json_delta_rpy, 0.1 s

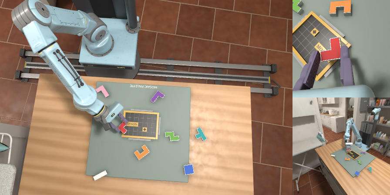R 561 193 79, 49 63 -60, 79 -61 1, 38. Base. Camera 633 323 1028, -22 -2 -98, -8 100 -1

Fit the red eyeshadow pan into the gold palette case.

{"arm": {"position": {"x": 3.4, "y": 4.0, "z": -1.8}, "rotation": {"roll": 0.0, "pitch": 0.0, "yaw": 6.0}, "grip": 0.37}}
